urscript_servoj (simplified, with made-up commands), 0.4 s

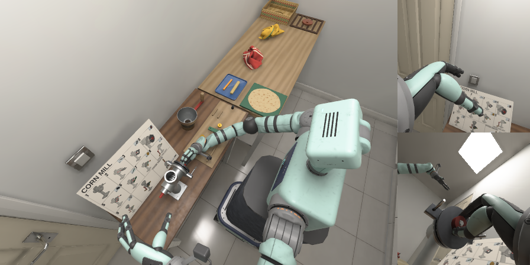R joints 54 9 -58 58 -2 66 28, 467 168 177, 1 100 0, 8 0 100, 24, tips 10 13 104, 14 49 105, 3 50 105. L joints -13 87 72 114 116 -81 100, 370 419 515, 61 -61 -50, -77 -60 -22, 81, tips 13 10 103, 18 -89 104, 3 -89 105. Torso joints 294. Base. Camera 244 391 982, 27 -43 -86, -85 -53 0
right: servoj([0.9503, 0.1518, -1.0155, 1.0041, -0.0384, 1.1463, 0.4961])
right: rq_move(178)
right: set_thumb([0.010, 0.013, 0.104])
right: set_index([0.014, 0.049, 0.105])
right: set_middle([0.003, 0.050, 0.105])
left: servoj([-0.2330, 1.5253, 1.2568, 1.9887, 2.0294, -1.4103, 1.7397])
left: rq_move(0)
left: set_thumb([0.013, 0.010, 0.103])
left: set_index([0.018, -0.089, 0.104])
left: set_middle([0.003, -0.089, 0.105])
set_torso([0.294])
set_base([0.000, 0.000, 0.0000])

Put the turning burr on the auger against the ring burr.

right: servoj([0.9552, 0.1389, -1.0138, 0.9944, -0.0375, 1.1428, 0.4939])
right: rq_move(226)
right: set_thumb([0.013, 0.045, 0.094])
right: set_index([0.017, 0.031, 0.097])
right: set_middle([0.003, 0.042, 0.101])
left: servoj([-0.2331, 1.5256, 1.2579, 1.9904, 2.0294, -1.4110, 1.7416])
set_base([0.000, 0.000, 0.0003])
